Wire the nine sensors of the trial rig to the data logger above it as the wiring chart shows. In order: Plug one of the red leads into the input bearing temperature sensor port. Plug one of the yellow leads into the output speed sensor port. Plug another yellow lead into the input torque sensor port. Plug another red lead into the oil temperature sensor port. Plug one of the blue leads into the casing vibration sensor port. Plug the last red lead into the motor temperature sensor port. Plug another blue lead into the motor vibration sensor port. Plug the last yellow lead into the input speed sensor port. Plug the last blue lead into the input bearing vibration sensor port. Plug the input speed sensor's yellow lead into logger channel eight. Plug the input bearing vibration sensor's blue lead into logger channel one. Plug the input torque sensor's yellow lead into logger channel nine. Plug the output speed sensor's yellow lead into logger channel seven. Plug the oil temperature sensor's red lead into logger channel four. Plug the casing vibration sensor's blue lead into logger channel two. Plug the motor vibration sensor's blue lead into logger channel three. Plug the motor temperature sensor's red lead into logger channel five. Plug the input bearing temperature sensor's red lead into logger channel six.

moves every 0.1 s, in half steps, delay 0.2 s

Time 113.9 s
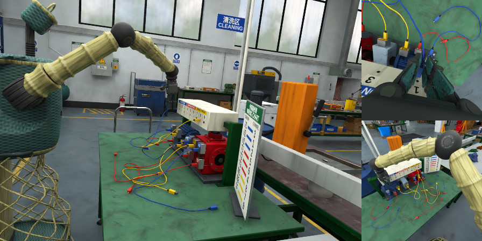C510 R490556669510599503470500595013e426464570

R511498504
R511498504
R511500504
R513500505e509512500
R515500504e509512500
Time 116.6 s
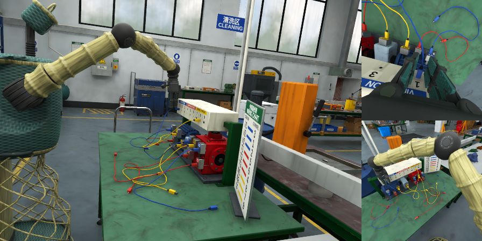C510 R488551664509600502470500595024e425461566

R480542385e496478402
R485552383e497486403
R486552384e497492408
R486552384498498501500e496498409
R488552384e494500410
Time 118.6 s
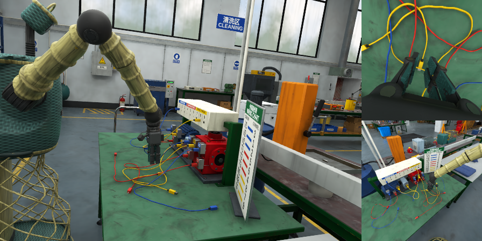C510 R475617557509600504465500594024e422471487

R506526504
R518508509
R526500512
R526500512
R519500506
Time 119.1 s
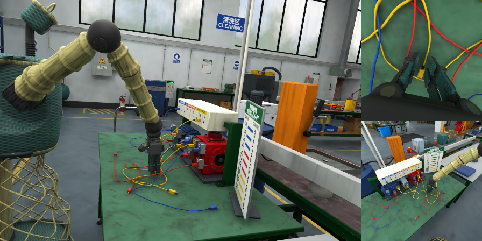C510 R478622559509600504464500593024e427476491

R509498505
hold
hold
hold
R495504504
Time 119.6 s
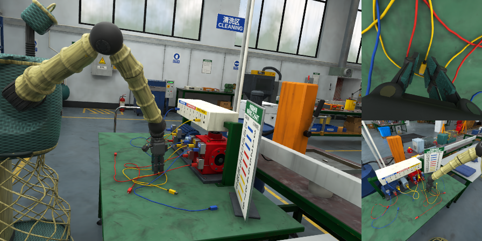C510 R480622560509599504464500593024e428476492

R493508508499498498500
R495512509
R496514506e509510505
R497514504e507512501
R498512501e505506502
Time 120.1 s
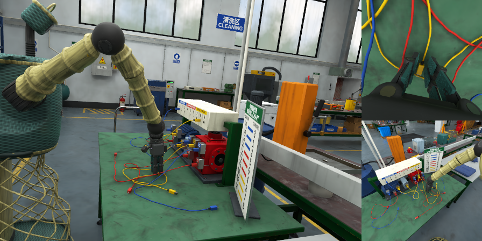C510 R480625561510599503463500593024e430477494

Re504502503
hold
hold
R500500500500500500476
hold
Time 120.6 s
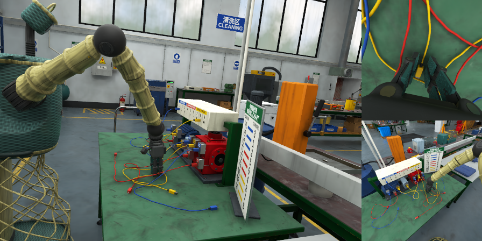C510 R479626561510599504463500593024e430478495

R500500500
hold
hold
hold
hold
hold
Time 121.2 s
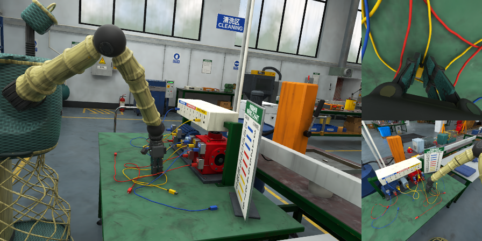C510 R479627561510599504463500593013e430478495

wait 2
R485498496
R471492492
R457468485
R456442483e453460463
R485410492e448462452
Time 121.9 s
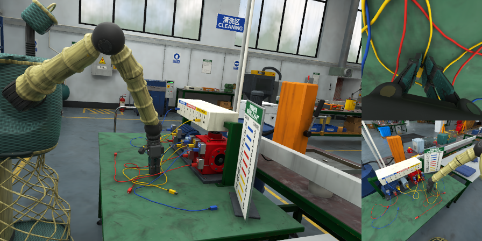C510 R473622559510599504463500593013e427474493

R522390500e452468457
R553384508499502503500e463476469
R568390511e476484483
R573390513500504500500e483486493
R574390511500506500500e487486502
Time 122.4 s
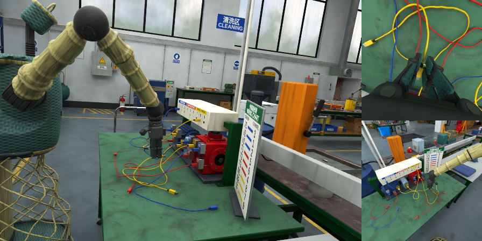C510 R483594560510599504464500593013e416466483

R572390511e493486508
R573390513500504500500e498486514
R575392512499504498500e502486523
R575400512499504498500e509488531
R577422516e521496539
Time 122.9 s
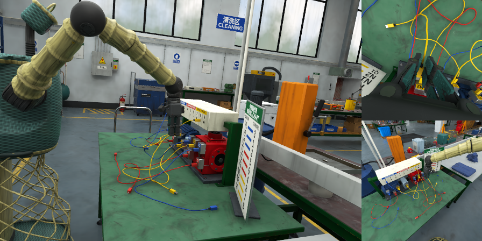C510 R500567562510599503468500595013e414462486

R576448519500502500500e530506543
R561482515e529512537
R538502510e521512525
R516504506e510506511
Re504502503
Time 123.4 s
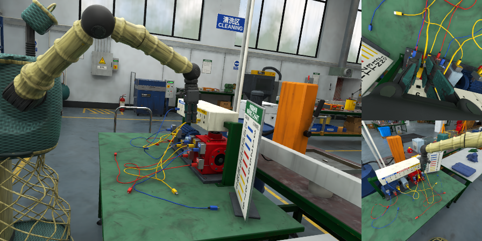C510 R518556566509600503470500595013e420464495

R499498503
hold
hold
hold
R501498502
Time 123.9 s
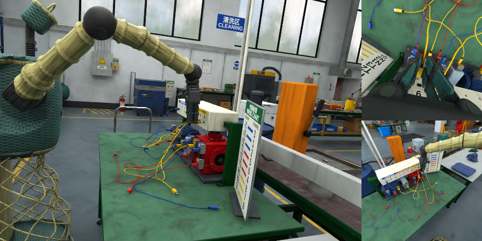C510 R518556566510599503470500595013e421464495

R504500507
R505500511
R505500511
R505498511
R506500508
R507500510
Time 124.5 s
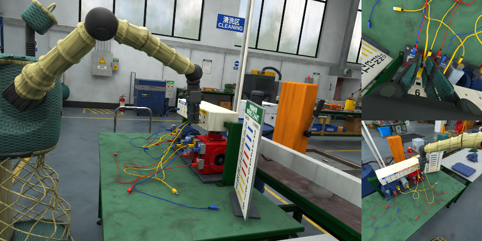C510 R519556569510599503470500595013e422464498

R507500510
R505500511
R504500509
R508500507
R510500506
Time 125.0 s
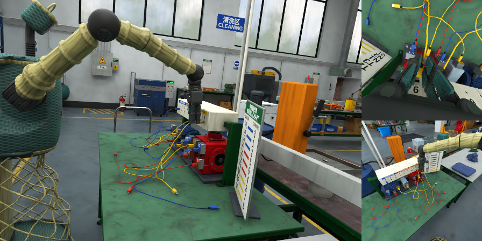C510 R521556571510599503470500595013e423465500

R511498504
R511498504
R513500505
R513500505
R513500505
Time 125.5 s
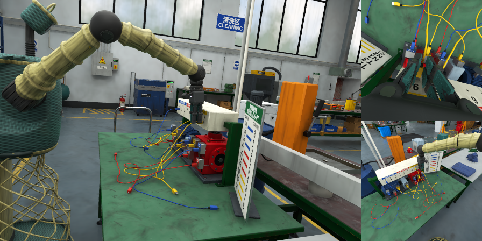C510 R523556572509600503470500595013e425466503

R516500506
R516500506
R510500506
hold
hold
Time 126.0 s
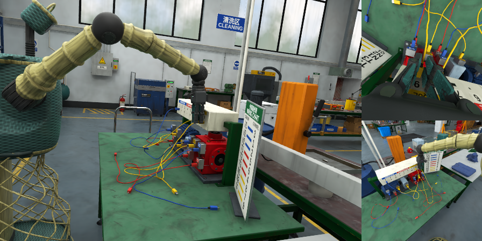C510 R525556572509600503470500595013e426466504

R504500503e499502494
R498498501499500498500e497500490
R496498500500500500500e497500495
R497498499e498500496
hold
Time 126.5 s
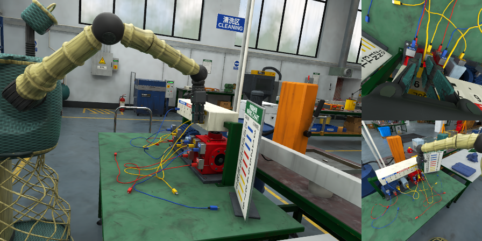C510 R525556572509600503470500595013e426466504

hold
R496498502500500500523
hold
hold
hold
R497494499
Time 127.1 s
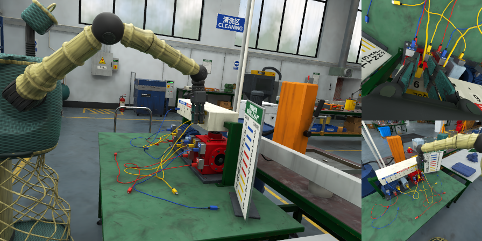C510 R525556572509600503470500595036e426466503

R492482497
R480462492500504500500
R467442483500512500500
R458462465500524500500e459468467
R453518441500534500500e464482453
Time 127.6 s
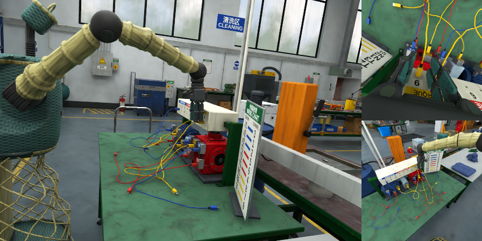C510 R522550571509600503472500596036e421462501

R460570428500540500500e474494455
R469594428498544501500e485502469
R473596435498548501500e494504483
R474596437500552500500e497504490
R475596434500554500500e500502496
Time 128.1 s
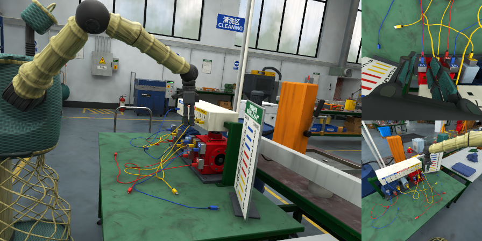C510 R512562554510600499507500600036e415460491

R474598433500554500500e504504500
R475598434500552500500e509506505
R473598435497550499500e513512509
R474598437497548499500e519516511
R475600439500544500500e524520513
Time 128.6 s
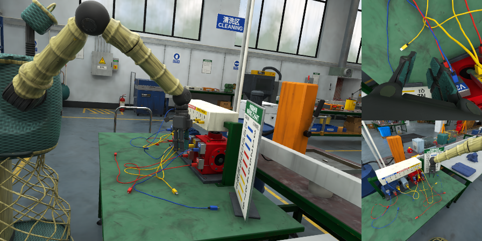C510 R505589536508600495554500584036e417462491

R481596447500536500500e529526515
R484592463497528499500e533532517
R489572478497518499500e531528518
R495548494500508500500
R497524499500504500500
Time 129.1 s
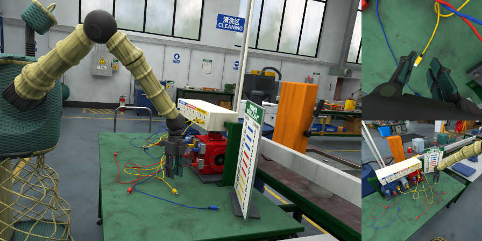C510 R500617522506599491580500560036e425469495

hold
R501500502
hold
hold
hold
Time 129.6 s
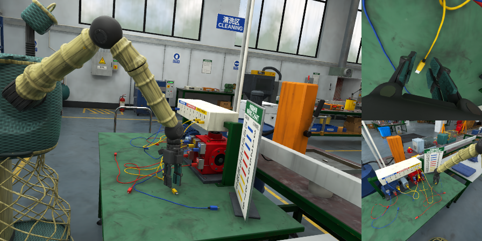C510 R500620522506599491581500558036e426471496

hold
R501496502
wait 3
R502506504500514500500
R503514505502528499500
R503520505500526500500
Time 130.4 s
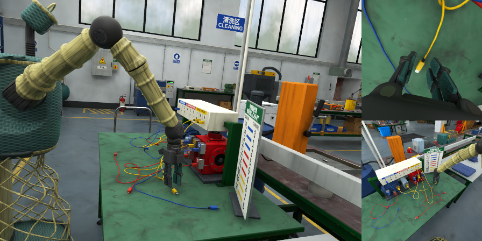C510 R500620522506599491582500557036e427471497

R502522504500518500500
R501522502500510500500
R501516502499504498464e508512503
R498510501e504508498
R498504501e502504499
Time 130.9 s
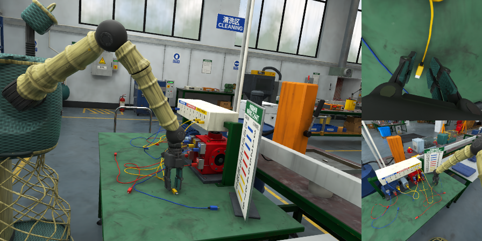C510 R501626523504599490591500541031e430474502

hold
hold
hold
R500486500
R501466502500498500500
R500438504500492500500
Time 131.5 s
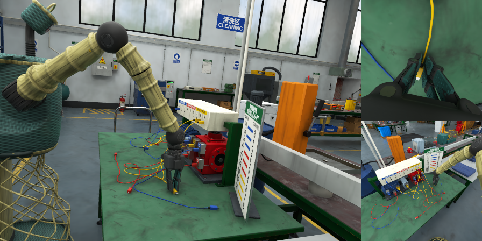C510 R501627523505599490591500541013e430474502

R498412510500484500500
R499394525501476502500e451450473
R500386540501470502500e452454474
R501390557498464501500e457458485
R502394572498460501500e466466494
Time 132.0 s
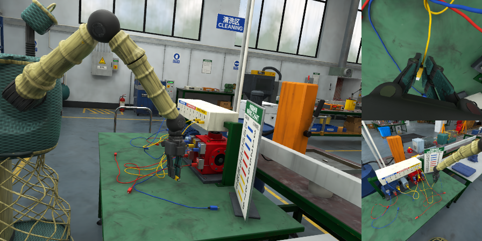C510 R501605526506599492584499554013e419462496

R502398581500456500500e472472498
R503402583501454502500e477476498
R502404581501452502500e482482500
R503404583500452500500e485486501
R501404584500452500500e488488503
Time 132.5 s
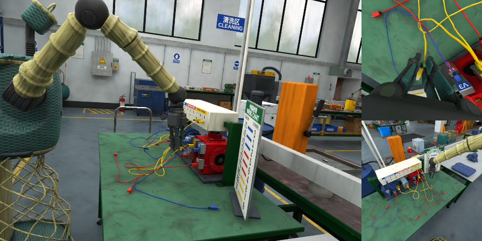C510 R501577546509599494556500583013e412453496

R501402584500452500500e492490506
R501402584501452502500
R500404582501452502500
R504406585502454499500
R506418586502458499500e511498528
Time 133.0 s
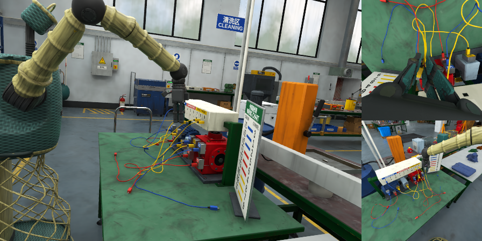C510 R501548571510599499509501600013e409450499

R518472582500462500500e535518534
R532534571500466500500
R537576544500472500500
R531584518502480499500
R518564505502488499500
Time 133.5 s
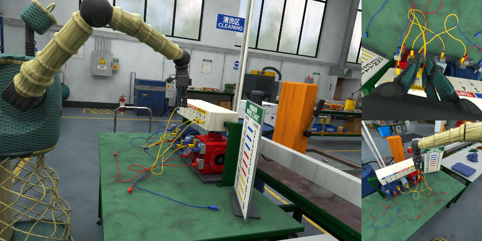C510 R507546590510600502475501597013e418455509

R510540502e520522499
R504520503
hold
hold
hold
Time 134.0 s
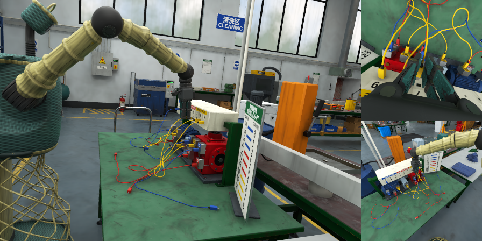C510 R510556591510599503470500595013e423460510

hold
hold
R500502500
hold
hold
hold
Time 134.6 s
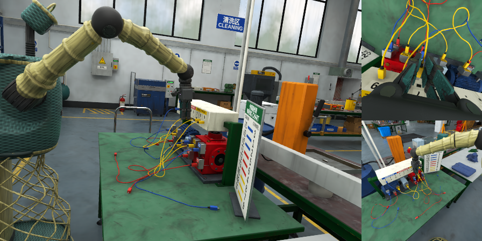C510 R510556591510599503470500595013e423460510

hold
R502498504
R506498508
R507500510
R505500511
R504500509
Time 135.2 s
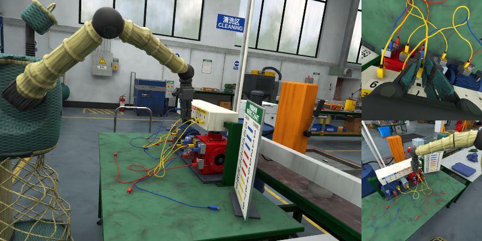C510 R511556593510599503470500595013e424461511

R507498510502500499500
R507498510
R507498510
R506498508
R508500507
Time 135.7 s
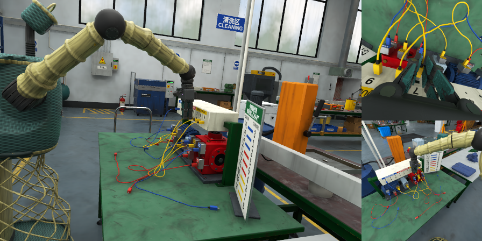C510 R513556595510599504470499595013e425461513

R509500505
R511500504
R511498504
R511498504
R513500505
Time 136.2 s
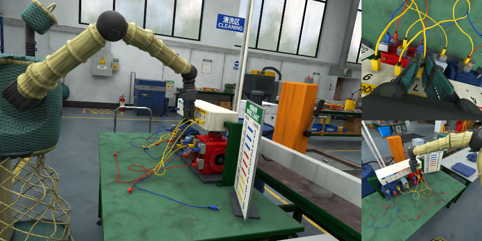C510 R515556596510599504470499595013e427463515

R513500505
R513500505
R515500504
R513500505
hold
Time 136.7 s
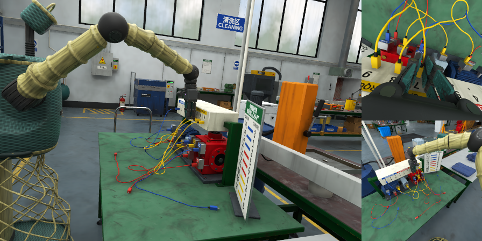C510 R517556597509600504470499595013e428464517

hold
R500500500
R497498499500500500500
R495498498
hold
R496498500500500500500
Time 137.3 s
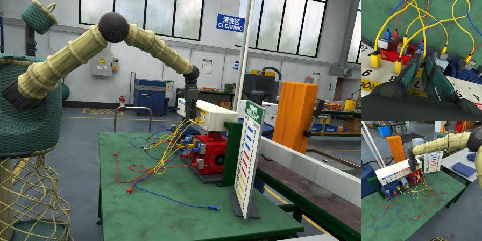C510 R517556597509600504470499595013e427463517

hold
R498498501500500500500
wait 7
R498498501500500500523
hold
hold
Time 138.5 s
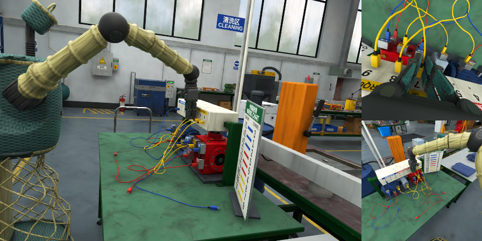C510 R517556597510599504470499595013e427463517

R500500500
hold
R493492499
R483480497
R458474496500494500500
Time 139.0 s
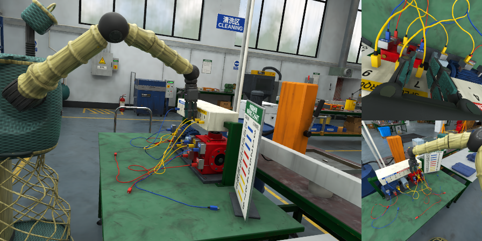C510 R517555597510599504470499595036e427463517

R428476499500486500500
R403500507500476500500e468476458
R391536518500466500500e478490460
R387564524498460501500e490502469
R387574528499454503500
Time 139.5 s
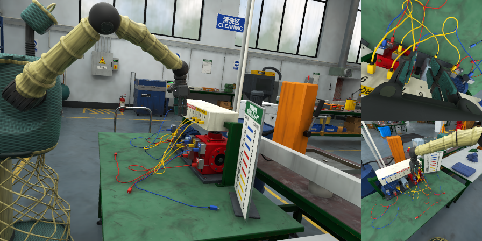C510 R496555597510599505454500589036e420457508

R388574530501450502500
R387574528501448502500e511516486
R389574528501446502500e515522490
R390576529501444502500e520522499
R387576528500444500500e522522509
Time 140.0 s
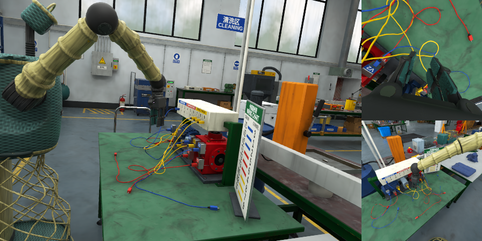C510 R466575605506599508419500558036e421459504

R387574528500444500500e525522519
R387574528501446502500e528522531
R389576528501450502500e530520543
R391578528501454502500e531520558
R391578528501456502500e531520574
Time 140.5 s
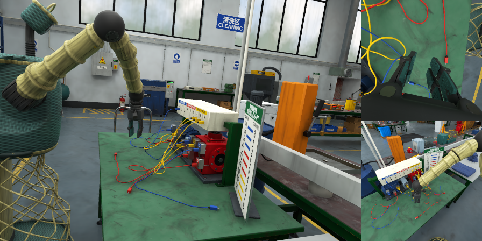C510 R433598612501599510400500507036e427464512

R407580523503464501500e531524581
R428582517502472499500e532530580
R458570509500482500500
R485550505501492502500
R496528502
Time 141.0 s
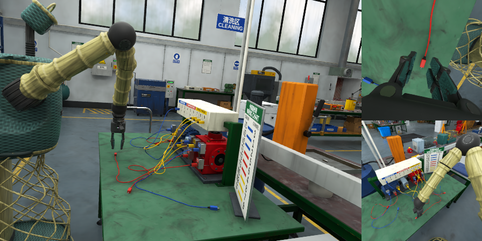C510 R414618617498599510402500480036e435471533

hold
R500500500500500500500
hold
hold
R500510500
R500524500500502500500
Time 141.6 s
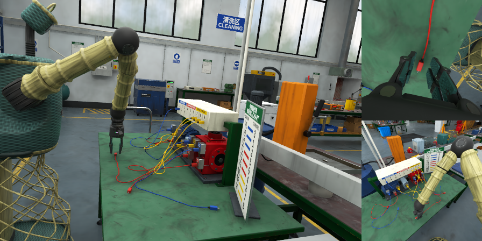C510 R414621617498599511402500479036e436473535

R500530500
R500526500e511518513
R497516499e508514507
Re504506503
R500500500
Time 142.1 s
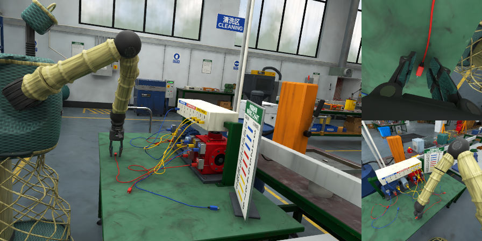C510 R414627617498599510402500480036e439477538

R501500502500502500464
hold
hold
hold
hold
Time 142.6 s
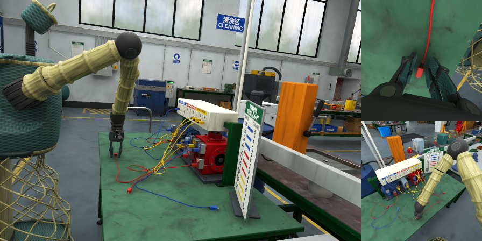C510 R414627617498599510402500481013e439477539

hold
R500486500
R502466499
R512438501500510500500e475464463
R529416504500522500500e467456447
R559406507498532501500e466458439
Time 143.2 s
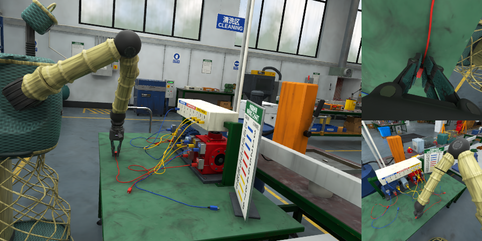C510 R415620617498599511401500484013e436472534

R585406510498542501500e469466442
R597410513498550501500e473472453
R605414514500556500500e474472470
R605418515500558500500e476472487
R607418514499560498500e478470500
